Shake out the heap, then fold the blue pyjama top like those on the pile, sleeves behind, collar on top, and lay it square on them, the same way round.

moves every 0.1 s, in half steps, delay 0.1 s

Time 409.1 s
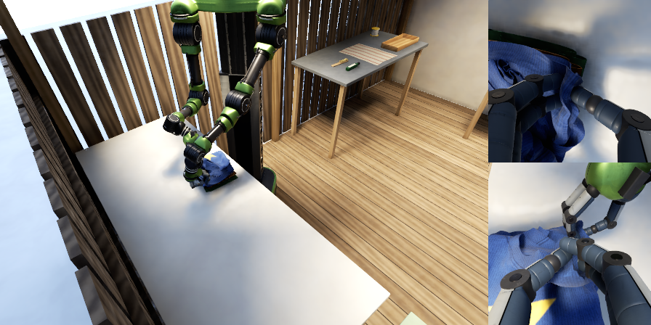C541 R429746543535556425413490452000t500495646i512498645m488507649e420721659 L433767520524590535423540450006t500509640i512485644m488488643e483686575

Lt500504503i500502501m500499501
Lt500505503i500501501m500498501
Lt500505503i500500501m500498502
Lm500498502
Lt500503501i500500501m500498501
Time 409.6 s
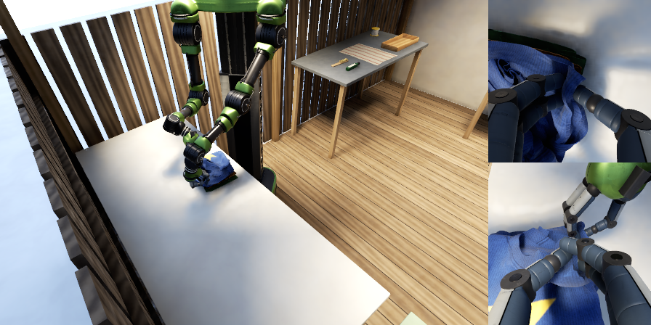C541 R429746543535556425413490452000t500495646i512498645m488507649e420721659 L433767520524590535423540450009t500513643i512486645m488488645e483686575

Lt500502501
Li500499501
Lt500501501m500499500
L505500503498500502500t500496499i500502500m500502499
L505498503497500505500t500488495i500508498m500508497
L507492505492500510500t500481490i500515494m500515494
L508486507489500515500t500482491i500517494m500515494
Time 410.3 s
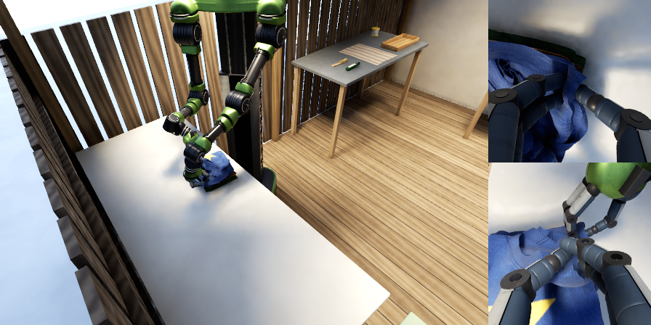C541 R429746543535556425413490452000t500495646i512498645m488507649e420721659 L433767520524591535423539450010t500513644i512486645m488487645e484687576

L510482508486500521500
L512480508483500524500m500513495
L514480509481500527500t500485492i500514494
L515482511479500527500t500484492i500514494
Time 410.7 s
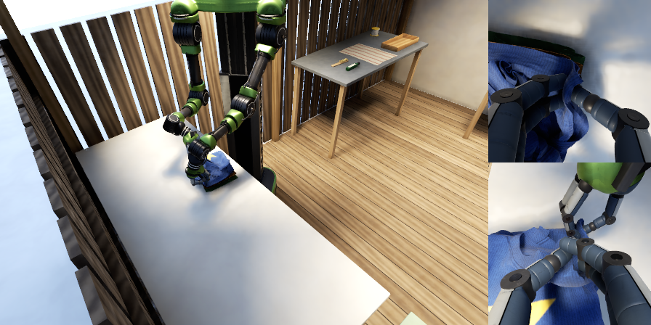C541 R429746543535556425413490452000t500495646i512498645m488507649e420721659 L433765520515595528419528448000t500508642i512490645m488492644e490697583

L515486511480500529500m500513494
L515488513479500527500
L517490511480500529500i500515494
L517492513479500527500
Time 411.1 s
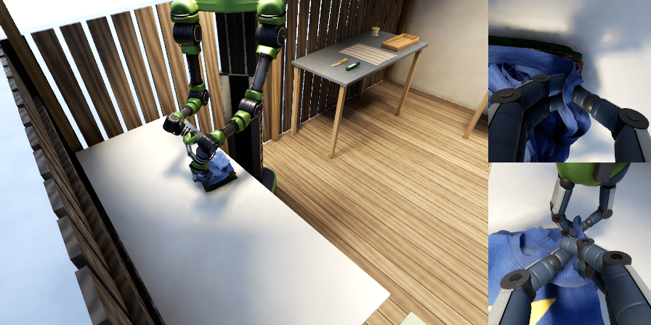C541 R429746543535556425413490452000t500495646i512498645m488507649e420721659 L435763521501598518417510446000t500508642i512490645m488492644e499706592

L519494512478500529500
L517494513477500527500
L517496513480500529500
L517498513479500527500t500483491
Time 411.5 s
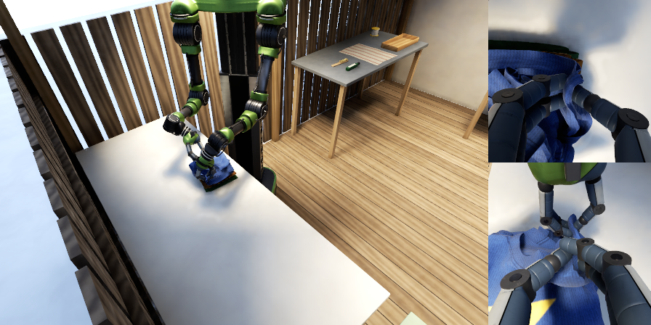C541 R429746543535556425413490452000t500495646i512498645m488507649e420721659 L437762523486599506416491446000t500508642i512491645m488492644e507713601

L517500513480500529500
L517502513479498527500
L519504512480498529500
L517506513479500527500
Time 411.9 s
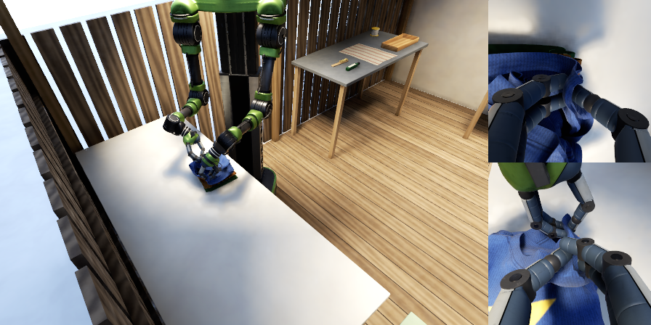C541 R429746543535556425413490452000t500495646i512498645m488507649e420721659 L439762524471596495419473448000t500508642i512491645m488492644e514717610

L517506513479500527500m500513494
L517508513479500525500
L517508511482500522500
L512508510486500519500
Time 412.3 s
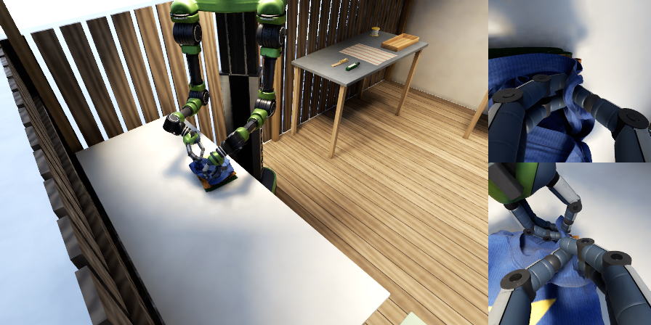C541 R429746543535556425413490452000t500495646i512498645m488507649e420721659 L442763525458590485424456451000t500508642i512491645m488492644e519719618

L510504506489498515500
hold
hold
hold
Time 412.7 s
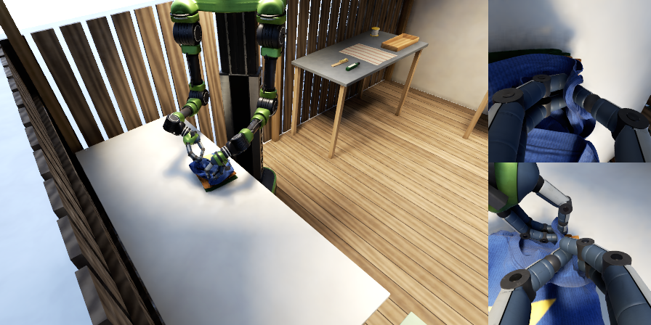C541 R429746543535556425413490452000t500495646i512498645m488507649e420721659 L443764526450584479429447454000t500508642i512491645m488493644e522720623

hold
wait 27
L503500505498502502500
L506500507495502507500
L508500509494500510500
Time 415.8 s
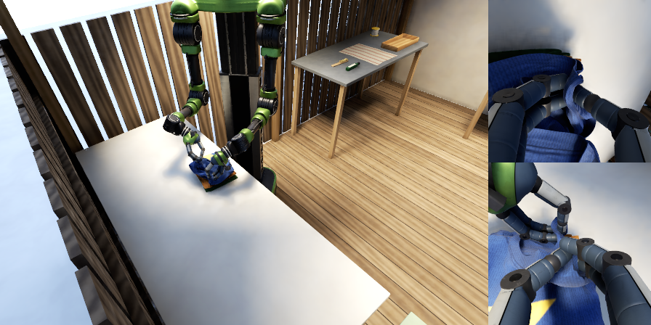C541 R429746543535556425413490452000t500495646i512498645m488507649e420721659 L443764526450584478429446455000t500508642i512491645m488493644e522720623

L510498508492500510500
hold
hold
L502500502498500502500
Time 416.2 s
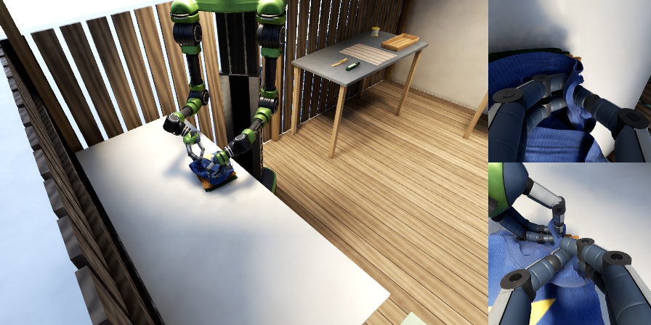C541 R429746543535556425413490452000t500495646i512498645m488507649e420721659 L444764527446581476432441457000t500508642i512491645m488493644e524720626

hold
hold
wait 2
L502498502m500512495
L500496502502500498500t500491496i500507497m500506498
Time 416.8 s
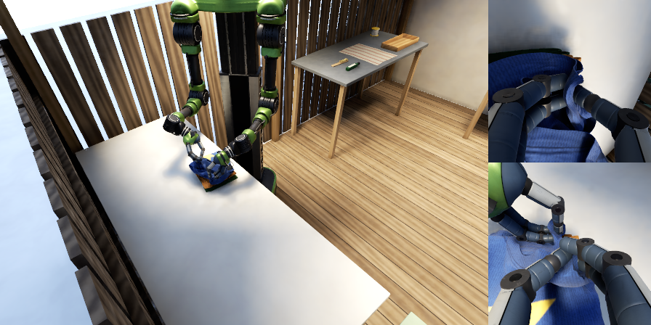C541 R429746543535556425413490452000t500495646i512498645m488507649e420721659 L444764527445580476432440457000t500508642i512491645m488493644e524721626

Lt500505501i500496500m500494501
L501494504503500495500t500513502i500488501m500487502
L503494503503500495500t500515503i500487502m500486502
L503494503503500495500i500487502m500486502
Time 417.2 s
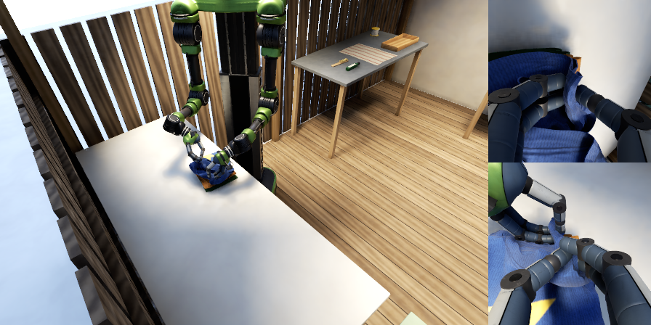C541 R429746543535556425413490452000t500495646i512498645m488507649e420721659 L444763527447581476431442456013t500516644i512486645m488486645e524720626

L503494503503500495500t500504501i500490501m500489501
L500496502503500497500m500492501
L502496502503500495500i500494501m500494501
L502496502
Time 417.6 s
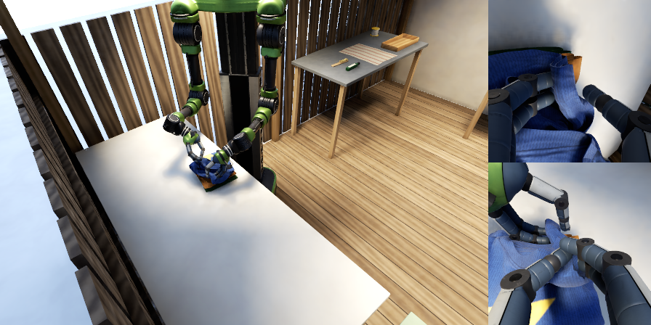C541 R429746543535556425413490452000t500495646i512498645m488507649e420721659 L444762528448583478430444456029t500523645i512477646m488477646e523720625

L503496503502500498500i500497501m500498501
Lm500499500
Li500499500m500501500
Lm500502500
Li500501500m500502500
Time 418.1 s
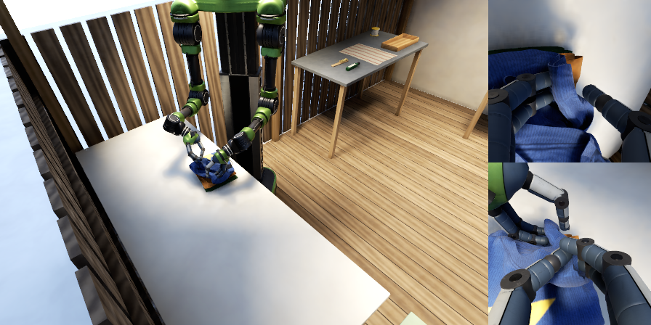C541 R429746543535556425413490452000t500495646i512498645m488507649e420721659 L445762528450584479429446455030t500523645i512476647m488476647e523720625

Lm500502500
Li500501501m500502500
L507494503502500498500i500501501
L515490501503500495500i500501500
L522484495505500493500i500501500m500501500
L528480488506500490500
L532478477508498488500i500501500
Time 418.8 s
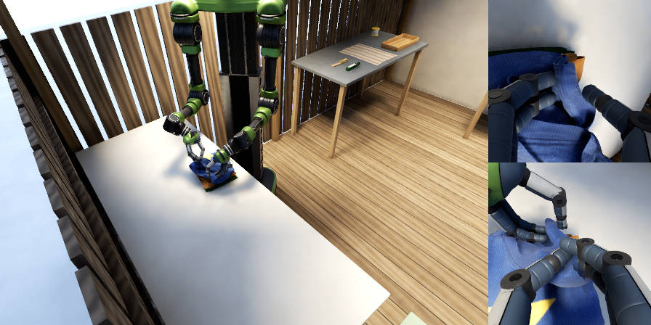C541 R429746543535556425413490452000t500495646i512498645m488507649e420721659 L446761528451585480428447454028t500523645i512478647m488478647e523720625

L538478467507498484500
L541476461507498484500i500501499
L541476461506498482500
L539474461508498480500
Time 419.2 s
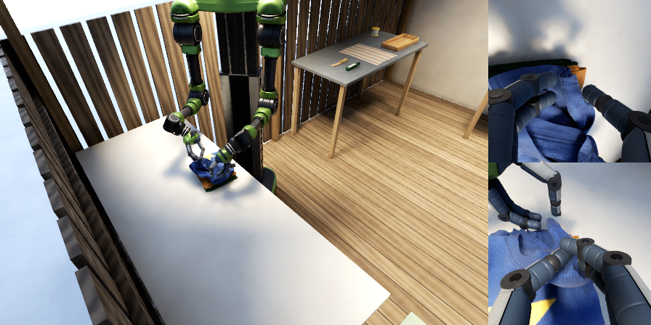C541 R429746543535556425413490452000t500495646i512498645m488507649e420721659 L452758523457589483425455452027t500523645i512479647m488479647e522720621

L535470464509496477500
L531464465511496473500
L526460468510494471500
L524454468510494471500
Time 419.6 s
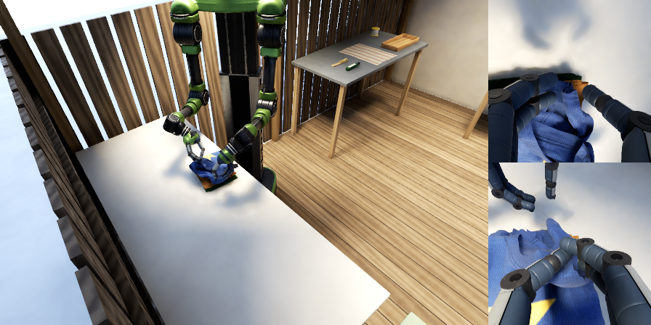C541 R429746543535556425413490452000t500495646i512498645m488507649e420721659 L457754517468594487421466449027t500523645i512479646m488479647e520718614

L520450471510494471500
L519450473510494471500
L513452477511494473500
L510458481509496477500
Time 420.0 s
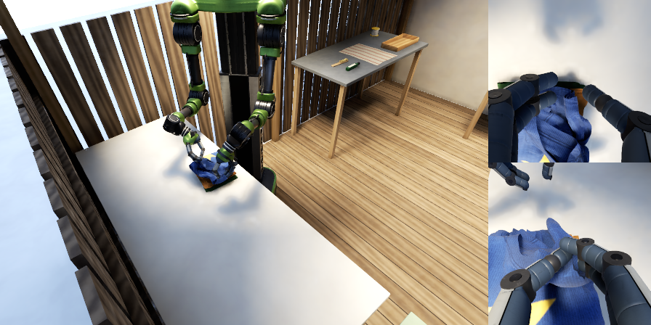C541 R429746543535556425413490452000t500495646i512498645m488507649e420721659 L461747512483598491419481445027t500523645i512479646m488479647e516716605

L508464488507496484500
L505476493504498489500
L503486497
hold
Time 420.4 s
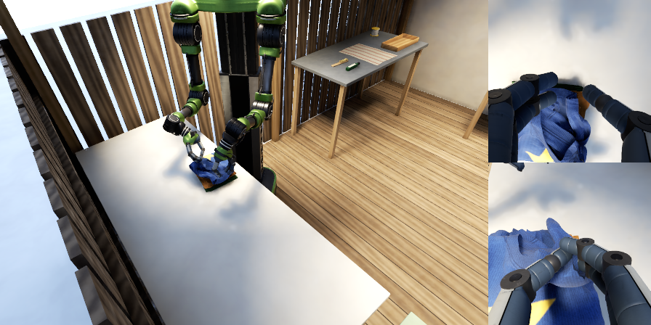C541 R429746543535556425413490452000t500495646i512498645m488507649e420721659 L463742510493600495419492442027t500523645i512479646m488479647e513713599

hold
hold
R503500497500500502500
R506500490503500503500
R510502481503502505500
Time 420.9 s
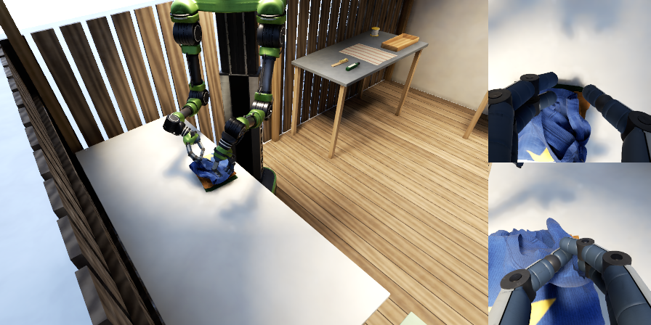C541 R429746543535556425413490452000t500495646i512498645m488507649e420721659 L463741510495600496419493442027t500523645i512479646m488479647e512713598

R513504475506504509500
R514508470506506511500
R515510466506506511500
R515512464507506513500
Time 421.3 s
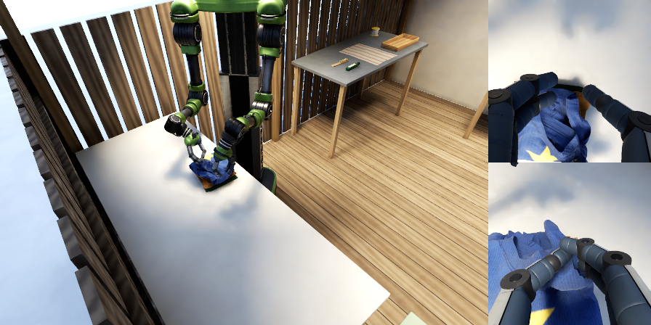C541 R430747539531560426412488453000t500495646i512498645m488507649e419721656 L463741509495600495419493442027t500523645i512479646m488479647e512713598

R515514464509506512500
R515516464512506516500
R513518465512506518500
R512520463514506519500
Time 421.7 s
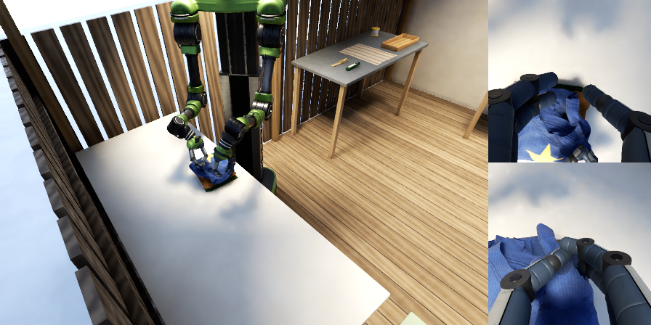C541 R432750534525565428412484456000t500495646i512498645m488507649e419721651 L463741509495600495419493442027t500523645i512479646m488479647e512713598

R511524465514506519500
R510526469514506519500
R509528476515506521500
R508526480517506521500
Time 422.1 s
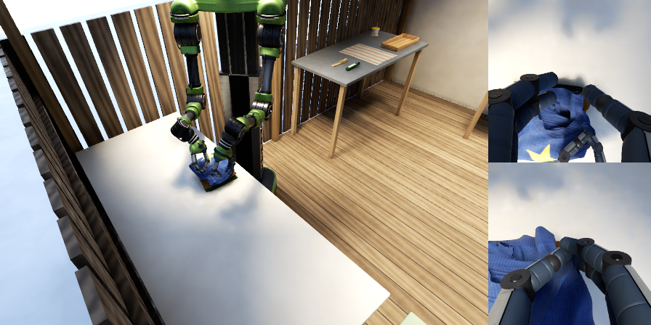C541 R434754528515572433412478457000t500495646i512498645m488507649e418720644 L463741509495600495419493442027t500523645i512479646m488479647e513713598

R507522486517506521500
R506518490516504517500
R503514495511504514500
R502508498508502509500
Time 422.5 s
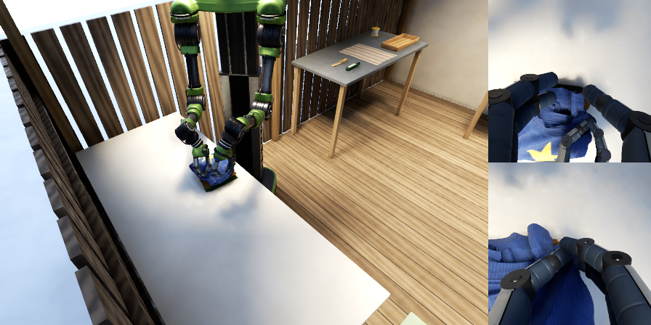C541 R435758525505579439414473457000t500495646i512498645m488507649e419719638 L463741509495600495419493442027t500523645i512479646m488479647e513713598

hold
hold
hold
hold
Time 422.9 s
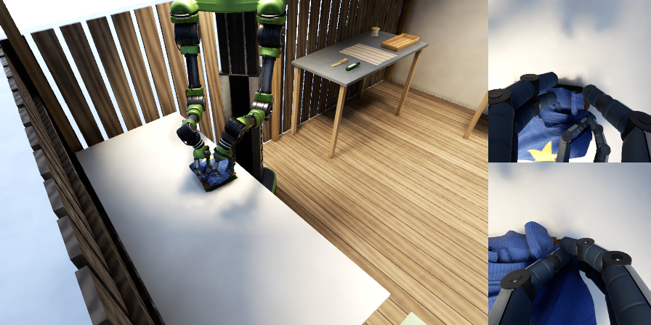C541 R435759525501581442414471457000t500495646i512498645m488507649e420718636 L463741510495600495419493442027t500523645i512479646m488479647e513713598

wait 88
R501496504498498498500
R499492506494498493500
R498486509489496488500
R494482511484496481500
R495478513481494478500
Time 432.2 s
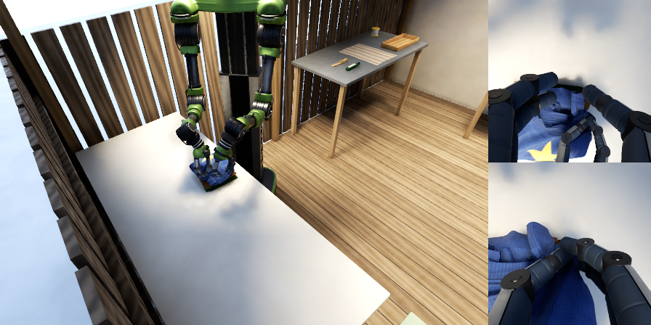C541 R435758525504580440414472457000t500495646i512498645m488507649e419719637 L463741509495600496419493442027t500523645i512479646m488479647e513713598

R493476514478494474500
R493474514478492472500
R493476514478492472500
R493478514478490472500
